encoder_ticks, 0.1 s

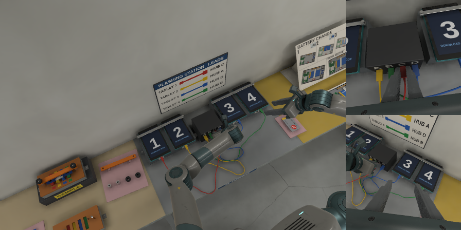R joints 71 82 -67 126 -105 58 24, 577 -394 1111, 58 25 -77, 39 -92 0, 58. L joints 66 -7 -90 72 -147 81 84, 691 -170 880, 56 0 -83, 0 -100 0, 15. Torso joints 788. Base. Camera 111 217 2179, 52 -14 -84, -43 -90 -11
2854,2983,1285,3478,857,2709,2320,58,2804,1970,1024,2867,376,2964,3002,15,788,0,0,2048

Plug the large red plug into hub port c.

2854,2983,1285,3478,857,2709,2320,58,2801,1975,1019,2884,360,2968,3016,0,788,0,0,2048
